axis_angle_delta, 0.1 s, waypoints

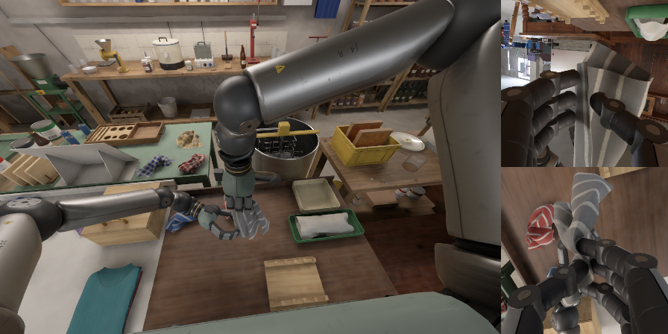R 392 -10 364, 0 0 -100, -99 17 0, 0, tips 0 -5 143, 23 2 145, 0 12 148, -23 0 144. L 400 16 169, -44 -87 -24, 89 -45 -1, 12, tips 0 14 145, 23 -13 147, 0 -15 146, -23 -15 146. Base. Camera 135 -7 780, 68 -8 -73, -11 -99 0

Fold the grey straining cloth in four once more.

right position: 0.0 0.0 0.0; rotation: 0.01 0.03 -1.00 0.9; thumb: 0.0 0.6 -0.3; index: 0.0 0.0 0.0; middle: 0.0 -0.9 -0.4; ring: 0.0 0.0 0.1
left position: 0.0 0.1 0.0; gripper: 0.2; thumb: 0.0 -0.6 0.0; index: 0.0 0.6 0.0; middle: 0.0 0.5 0.0; ring: 0.0 0.5 0.0
base: 0.0 0.0 0.0
